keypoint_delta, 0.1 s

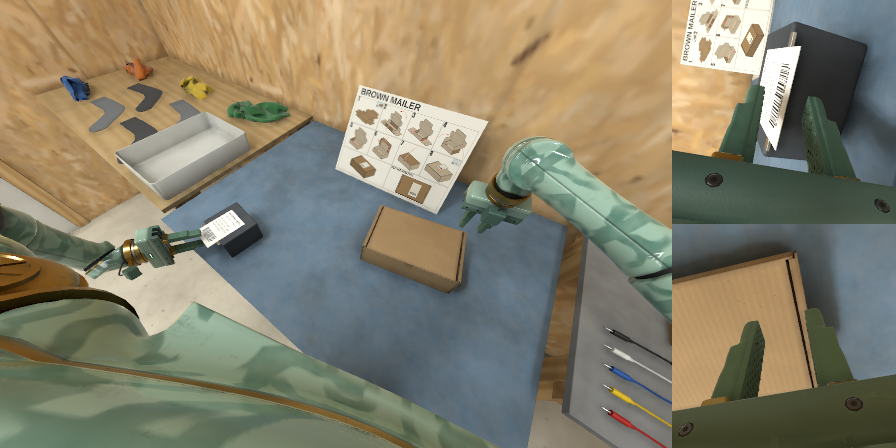R 334 442 324, 5 99 12, 91 1 -41, 32. L -381 523 337, 90 18 41, -13 98 -15, 30. Base. Camera 600, 0 80 59, 100 0 0

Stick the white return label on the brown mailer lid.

R500500500 L503499502500501499500501499
